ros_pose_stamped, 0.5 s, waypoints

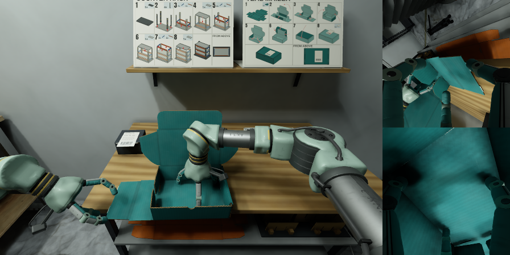R 508 -22 15, 0 0 -100, -52 86 0, 142, tips 0 -80 147, 70 40 147, -69 40 147. L 413 268 54, 8 -68 -73, 4 73 -68, 80, tips 0 48 146, 42 -24 147, -41 -24 146. Base. Head 0 31. Camera 113 2 521, 86 0 -52, 0 -100 0
right_pose: {position: {x: 0.5083, y: -0.0217, z: 0.0150}, orientation: {x: -0.268, y: 0.963, z: 0.000, w: 0.001}}
right_gripper: {position: 0.1421}
right_thumb: {thumb_x: 0.0000, thumb_y: -0.0803, thumb_z: 0.1465}
right_index: {index_x: 0.0697, index_y: 0.0403, index_z: 0.1467}
right_middle: {middle_x: -0.0689, middle_y: 0.0400, middle_z: 0.1467}
left_pose: {position: {x: 0.4130, y: 0.2679, z: 0.0544}, orientation: {x: 0.004, y: 0.929, z: -0.367, w: 0.047}}
left_gripper: {position: 0.0795}
left_thumb: {thumb_x: 0.0000, thumb_y: 0.0476, thumb_z: 0.1463}
left_index: {index_x: 0.0416, index_y: -0.0237, index_z: 0.1467}
left_middle: {middle_x: -0.0414, middle_y: -0.0239, middle_z: 0.1464}
base: {forward: 0.0000, left: 0.0000, turn_left: 0.000}
head: {pan: -0.002, tilt: 0.540}

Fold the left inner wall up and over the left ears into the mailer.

right_pose: {position: {x: 0.5079, y: -0.0217, z: 0.0077}, orientation: {x: -0.270, y: 0.963, z: 0.000, w: 0.001}}
right_gripper: {position: 0.1419}
right_thumb: {thumb_x: 0.0000, thumb_y: -0.0801, thumb_z: 0.1471}
right_index: {index_x: 0.0677, index_y: 0.0393, index_z: 0.1467}
right_middle: {middle_x: -0.0709, middle_y: 0.0400, middle_z: 0.1467}
left_pose: {position: {x: 0.4153, y: 0.2293, z: 0.0211}, orientation: {x: 0.001, y: 0.929, z: -0.367, w: 0.049}}
left_gripper: {position: 0.0801}
left_thumb: {thumb_x: 0.0000, thumb_y: 0.0471, thumb_z: 0.1466}
left_index: {index_x: 0.0420, index_y: -0.0238, index_z: 0.1467}
left_middle: {middle_x: -0.0421, middle_y: -0.0245, middle_z: 0.1464}
head: {pan: 0.001, tilt: 0.543}
